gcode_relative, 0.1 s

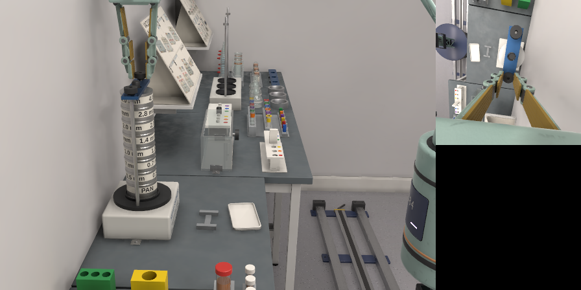R 837 -95 402, 0 0 -100, 100 2 0, 31. Camera 594 1161 703, 3 -93 -37, -100 -4 0

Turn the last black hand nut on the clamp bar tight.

G91 G1 X0.0 Y0.0 Z0.0 A0.0 B0.0 C-9.3 S21.0
